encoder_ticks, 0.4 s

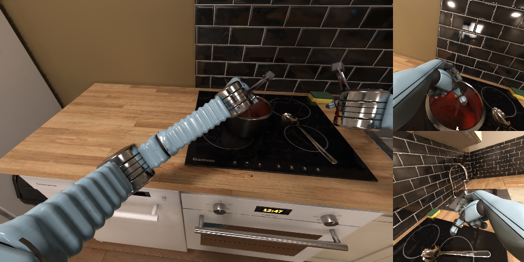R joints 90 85 -94 119 -152 84 -15, 604 -378 177, 75 17 -64, 26 -96 5, 54, tips 16 54 128, 26 125 128, 7 125 127, -9 63 71, -20 61 63. L joints 62 12 -39 84 3 -67 106, 693 -126 138, 29 -73 -62, -93 -37 -1, 56, tips 16 -53 128, 25 -125 128, 7 -126 127, -10 -63 70, -21 -61 60. Torso joints 397. Camera 128 8 447, 75 8 -66, 11 -99 0
3077,3010,981,3401,320,3005,1874,54,16,54,128,26,125,128,7,125,127,-9,63,71,-20,61,63,2756,2190,1609,3008,2082,1288,3257,56,16,-53,128,25,-125,128,7,-126,127,-10,-63,70,-21,-61,60,397

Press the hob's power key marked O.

3077,3010,981,3402,320,3005,1874,54,16,53,128,26,125,128,7,124,127,-9,63,71,-20,61,63,2780,2198,1632,3044,2122,1231,3229,56,16,-52,127,26,-126,127,7,-126,127,-10,-63,72,-20,-61,62,397
